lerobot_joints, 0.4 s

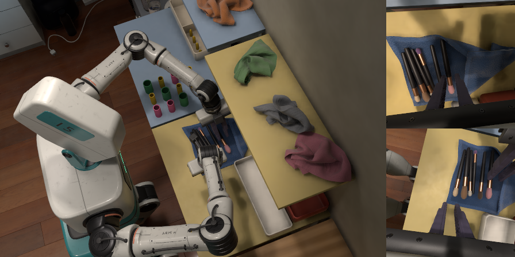R joints 106 23 -117 108 103 -53 -17, 401 -17 69, -1 24 -97, 100 7 0, 20. L joints 90 34 -104 91 -87 62 -30, 517 104 43, 9 -23 -97, 99 7 8, 23. Torso joints 302. Base. Camera 267 -600 1515, 9 46 -88, 93 -35 -9
{"right_j1.pos": 105.6, "right_j2.pos": 23.1, "right_j3.pos": -116.7, "right_j4.pos": 107.5, "right_j5.pos": 102.6, "right_j6.pos": -53.3, "right_j7.pos": -16.8, "right_grip.pos": 15, "left_j1.pos": 90.2, "left_j2.pos": 33.9, "left_j3.pos": -103.6, "left_j4.pos": 91.2, "left_j5.pos": -87.1, "left_j6.pos": 62.4, "left_j7.pos": -30.1, "left_grip.pos": 18, "t1.pos": 302.0, "forward.pos": 0.0, "left.pos": 0.0, "turn_left.pos": 0.0}

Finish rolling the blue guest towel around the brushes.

{"right_j1.pos": 105.6, "right_j2.pos": 23.1, "right_j3.pos": -116.7, "right_j4.pos": 107.5, "right_j5.pos": 102.6, "right_j6.pos": -53.3, "right_j7.pos": -16.8, "right_grip.pos": 15, "left_j1.pos": 89.2, "left_j2.pos": 35.3, "left_j3.pos": -102.2, "left_j4.pos": 88.9, "left_j5.pos": -88.0, "left_j6.pos": 59.1, "left_j7.pos": -35.9, "left_grip.pos": 28, "t1.pos": 302.0, "forward.pos": 0.2, "left.pos": 0.0, "turn_left.pos": 0.0}
